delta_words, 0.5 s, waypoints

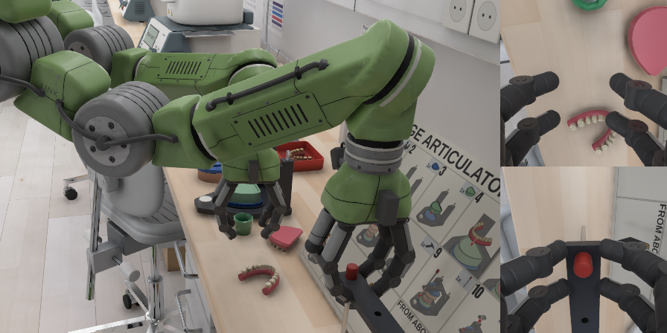R 137 386 550, 0 100 0, 96 0 28, 21, tips 18 -19 145, 18 19 145, -18 19 145, -18 -19 145. L 14 481 834, 0 100 0, 99 0 11, 40, tips 18 28 147, 18 -28 146, -18 -28 147, -18 28 147. Base. Camera 1396, 2 41 91, 100 -4 0

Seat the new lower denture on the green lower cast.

R up 1 tipaway 0 close 14t500522490i502467484m501465480r501535481 L right 15 near 45 cw 30 open 36t500518500i500481500m500483500r500519500 B500500500
